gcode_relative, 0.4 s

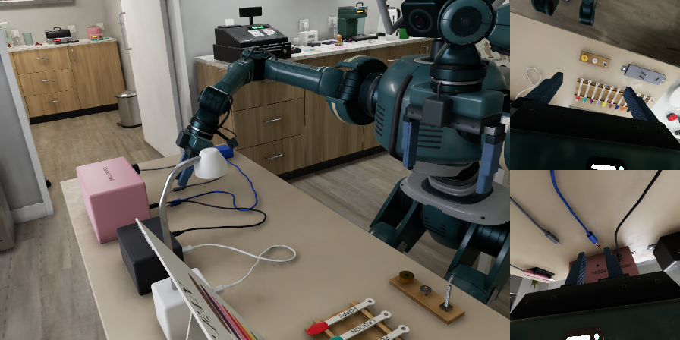R 532 -336 72, 49 -10 -86, 19 98 0, 33. L 340 241 232, 0 0 -100, 0 100 0, 110. Base. Camera 859 565 484, -48 -79 -39, -84 54 -6

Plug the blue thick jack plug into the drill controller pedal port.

T1 G91 G1 X10.1 Y-5.0 Z-22.9 A0.0 B0.0 C10.3 S32.7
